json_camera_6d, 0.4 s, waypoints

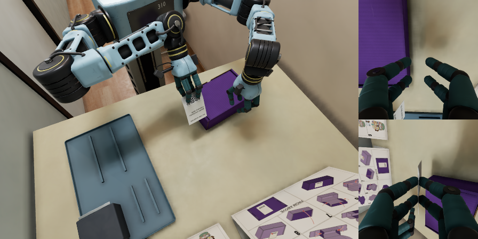R 42 -77 607, 31 82 47, -40 -34 85, 0, tips 19 -6 131, 19 6 130, -19 6 130, -19 -7 131. L 217 -56 650, 4 49 87, 53 73 -44, 22, tips 19 19 131, 19 -19 131, -19 -19 131, -19 19 131. Base. Camera 706, -3 -47 -88
{"right": {"position": [0.042, -0.077, 0.607], "rotation": [-0.863, 0.453, -0.222, -0.397, -0.339, 0.853], "gripper": 0.000, "thumb": [0.019, -0.006, 0.131], "index": [0.019, 0.006, 0.130], "middle": [-0.019, 0.006, 0.130], "ring": [-0.019, -0.007, 0.131]}, "left": {"position": [0.217, -0.056, 0.650], "rotation": [0.849, -0.477, 0.228, 0.527, 0.728, -0.439], "gripper": 0.022, "thumb": [0.019, 0.019, 0.131], "index": [0.019, -0.019, 0.131], "middle": [-0.019, -0.019, 0.131], "ring": [-0.019, 0.019, 0.131]}, "base": [0.000, 0.000, 0.000]}

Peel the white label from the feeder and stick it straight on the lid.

{"right": {"position": [0.120, -0.152, 0.643], "rotation": [-0.852, 0.473, -0.224, -0.409, -0.334, 0.849], "gripper": 0.000, "thumb": [0.019, -0.001, 0.129], "index": [0.019, 0.000, 0.127], "middle": [-0.019, 0.000, 0.128], "ring": [-0.019, 0.001, 0.127]}, "left": {"position": [0.218, -0.057, 0.650], "rotation": [0.849, -0.476, 0.229, 0.527, 0.728, -0.439], "gripper": 0.022, "thumb": [0.019, 0.019, 0.131], "index": [0.019, -0.019, 0.131], "middle": [-0.019, -0.019, 0.131], "ring": [-0.019, 0.019, 0.131]}, "base": [0.000, 0.000, 0.000]}
